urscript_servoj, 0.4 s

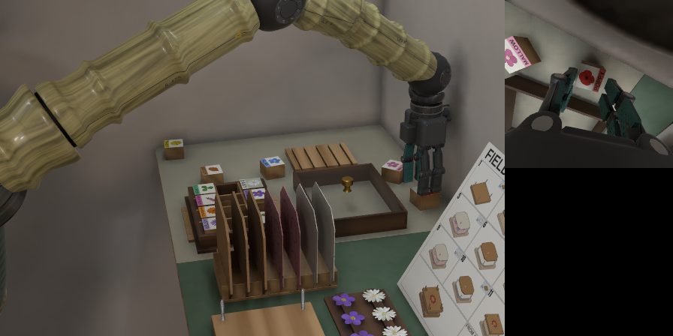R joints 118 20 8 63 -20 -57 25, 935 -427 62, -1 0 -100, -46 -89 1, 51. Torso joints 633. Base. Camera -394 -1237 832, 64 63 -43, 69 -73 -4
servoj([2.0644, 0.3439, 0.1328, 1.0978, -0.3408, -0.9927, 0.4292])
rq_move(140)
set_torso([0.633])
set_base([0.000, 0.000, 0.0000])

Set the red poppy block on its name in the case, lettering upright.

servoj([2.0633, 0.3429, 0.1316, 1.1020, -0.3413, -0.9830, 0.4313])
set_base([0.000, 0.000, 0.0003])
